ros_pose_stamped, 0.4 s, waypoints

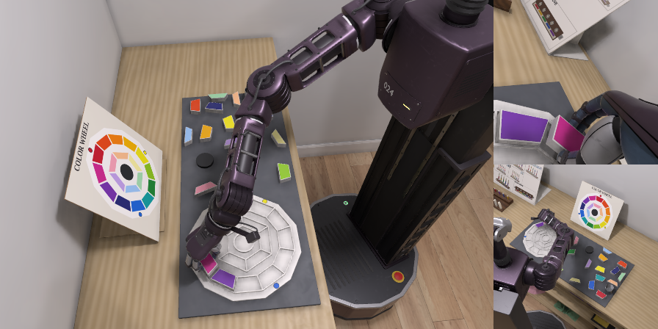R 622 61 54, 0 0 -100, 98 19 0, 27, tips 12 19 104, 20 59 106, 5 59 105, -8 35 48, -18 35 43. Base. Camera 661 407 893, -23 -54 -81, -91 41 -2
pose: {position: {x: 0.6223, y: 0.0609, z: 0.0543}, orientation: {x: 0.638, y: 0.770, z: -0.003, w: 0.000}}
gripper: {position: 0.0270}
thumb: {thumb_x: 0.0124, thumb_y: 0.0192, thumb_z: 0.1045}
index: {index_x: 0.0198, index_y: 0.0587, index_z: 0.1056}
middle: {middle_x: 0.0050, middle_y: 0.0589, middle_z: 0.1051}
ring: {ring_x: -0.0082, ring_y: 0.0353, ring_z: 0.0476}
little: {little_x: -0.0184, little_y: 0.0355, little_z: 0.0427}
base: {forward: 0.0000, left: 0.0000, turn_left: 0.000}

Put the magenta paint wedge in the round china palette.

pose: {position: {x: 0.6219, y: 0.0607, z: 0.0432}, orientation: {x: 0.641, y: 0.767, z: -0.003, w: 0.000}}
gripper: {position: 0.0125}
thumb: {thumb_x: 0.0136, thumb_y: 0.0329, thumb_z: 0.1014}
index: {index_x: 0.0190, index_y: 0.0525, index_z: 0.1039}
middle: {middle_x: 0.0054, middle_y: 0.0534, middle_z: 0.1034}
ring: {ring_x: -0.0083, ring_y: 0.0345, ring_z: 0.0484}
little: {little_x: -0.0181, little_y: 0.0355, little_z: 0.0425}
base: {forward: 0.0001, left: 0.0001, turn_left: 0.000}
